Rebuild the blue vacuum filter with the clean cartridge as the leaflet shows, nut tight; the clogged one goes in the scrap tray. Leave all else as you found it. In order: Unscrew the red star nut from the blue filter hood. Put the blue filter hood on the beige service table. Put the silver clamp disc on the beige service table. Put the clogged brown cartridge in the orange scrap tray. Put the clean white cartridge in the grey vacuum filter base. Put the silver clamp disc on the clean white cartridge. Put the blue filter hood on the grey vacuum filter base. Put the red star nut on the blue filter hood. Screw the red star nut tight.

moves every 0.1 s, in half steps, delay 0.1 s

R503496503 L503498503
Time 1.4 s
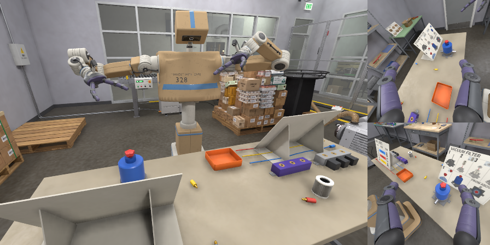C522 R423539434578545456446513417126t500426646i500574647e371524517 L553515453438542434439528574126t500575646i500426647e644507512

B503497497
B510488490
B519477480
B527467471
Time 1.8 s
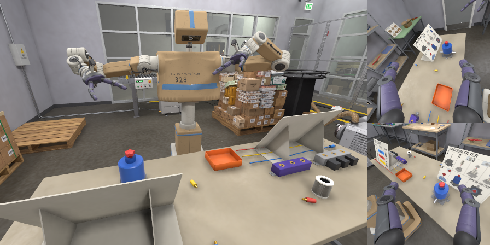C522 R417538433576545454443513419126t500426646i500574647e366524516 L548515448436541435441528576126t500575646i500426647e639507502

R488504495 B533459465
B536454462
B537453461
B535457463
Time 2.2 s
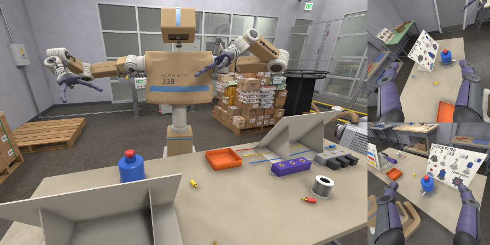C522 R387539425571545446435514425126t500426646i500574647e348524516 L519515426429542443450528582126t500575646i500426647e617507472

B530463468
B523472476
B513484486
hold
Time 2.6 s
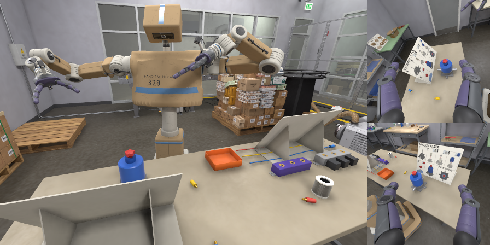C522 R368539423567545441429514430126t500426646i500574647e336525516 L500515414426542448456528585126t500575646i500426647e602507454

hold
hold
hold
hold
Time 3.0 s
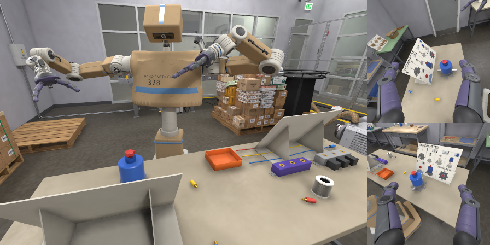C522 R369538424567545441429513430126t500426646i500574647e335524516 L501515415425542448456528586126t500575646i500426647e601507453

hold
hold
hold
hold
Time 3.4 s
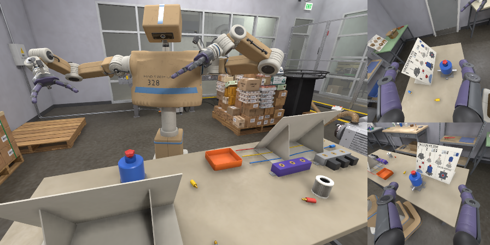C522 R369538424567545441429513430126t500426646i500574647e335524516 L501515415425542448456528586126t500575646i500426647e601507453

hold
Rt500504500i500496500 L502498501534482522500t500496500i500505500
Rt500512500i500488500 L502498501567462547500t500488500i500512500
L503498503582454556500t500488500i500512500
